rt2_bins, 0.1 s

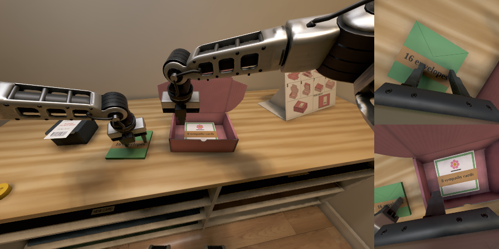R 483 18 116, 26 0 -97, 0 -100 0, 0. L 463 207 26, 28 8 -96, 30 -95 0, 60. Base. Head 0 40. Camera 124 0 402, 76 0 -64, 0 -100 0

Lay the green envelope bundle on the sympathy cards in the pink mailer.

0 128 142 127 128 128 128 255 128 128 138 129 128 128 209 128 128 128 128 128
